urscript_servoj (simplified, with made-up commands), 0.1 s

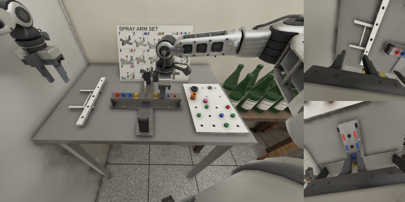R joints 97 45 -105 99 -87 79 -17, 462 -204 60, 1 0 -100, -94 35 -1, 15. L joints 100 20 -101 47 103 -91 6, 599 195 148, 0 0 -100, -35 -94 0, 52. Torso joints 459. Base. Head -20 46. Camera 115 -27 418, 65 -24 -72, -34 -94 0
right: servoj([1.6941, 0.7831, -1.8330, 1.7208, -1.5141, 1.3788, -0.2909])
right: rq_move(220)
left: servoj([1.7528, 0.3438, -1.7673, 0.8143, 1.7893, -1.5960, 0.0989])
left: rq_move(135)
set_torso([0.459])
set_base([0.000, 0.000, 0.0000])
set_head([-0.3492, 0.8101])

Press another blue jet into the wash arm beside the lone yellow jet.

right: servoj([1.6922, 0.7831, -1.8338, 1.7214, -1.5161, 1.3768, -0.2901])
right: rq_move(190)
set_base([0.000, 0.000, -0.0002])
